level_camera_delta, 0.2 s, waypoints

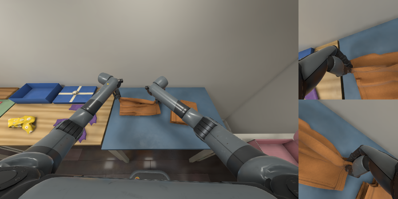R 61 624 495, -5 92 -39, 15 39 91, 0, tips 17 45 121, 24 57 125, 6 54 124, -13 49 121. L -247 612 540, 22 93 -30, 30 -35 -89, 0, tips 13 -41 123, 24 -50 125, 6 -53 126, -13 -48 121. Base. Head 2 50. Camera 1460, 0 77 64, 100 0 0

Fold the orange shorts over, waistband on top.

R501506506501503500500t504524487i498481491m500490495r500500500 L501511511503498502500t509465481i498519491m500514492r500500500 B500500500
